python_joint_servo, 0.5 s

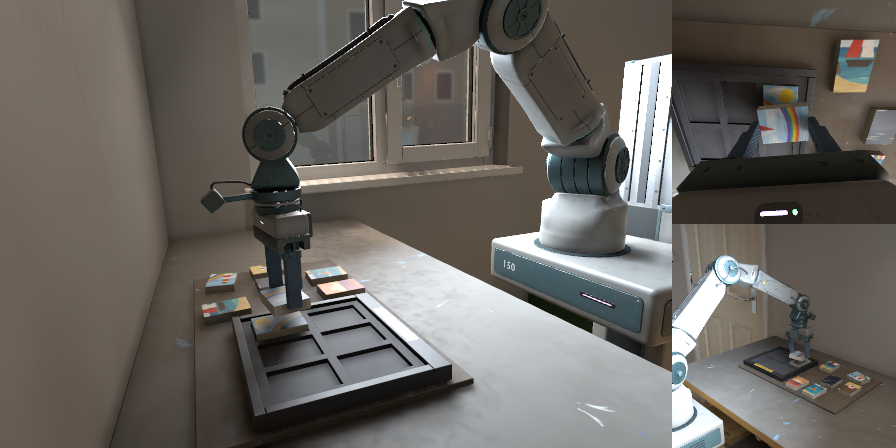R joints -21 48 -30 80 25 59 -22, 662 29 74, 0 -1 -100, 15 -99 1, 67. Torso joints 506. Base. Camera 757 583 291, -30 -93 -21, -95 32 -5
arm.servo_j([-0.368, 0.833, -0.525, 1.392, 0.434, 1.036, -0.385])
arm.gripper.move(0.067)
torso.move(0.506)
base.move(0.000, 0.000, 0.000)

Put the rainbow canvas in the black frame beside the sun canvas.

arm.servo_j([-0.348, 0.825, -0.426, 1.368, 0.350, 1.024, -0.677])
arm.gripper.move(0.064)
